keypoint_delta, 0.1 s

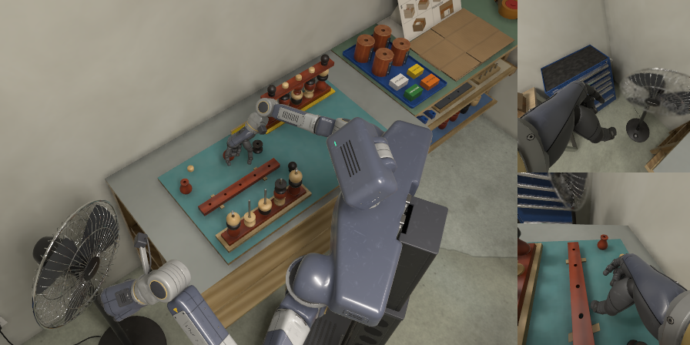R -63 1542 1125, 4 91 -41, -100 1 -8, 39, tips 15 9 124, 15 84 126, 6 43 74, -10 41 66, -22 39 60. L -316 1155 457, -16 91 38, 92 0 39, 37, tips 15 -11 124, 15 -83 126, 6 -43 74, -10 -40 66, -21 -39 59. Base. Camera 1650, 1 82 57, 100 -1 0

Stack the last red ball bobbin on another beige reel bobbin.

R493508530478501492487501511t500500500i500500500m500500500r500500500l501500499 L500500500504500502496500498t500500500i500500500m500500500r500500499l500500500 B500500500
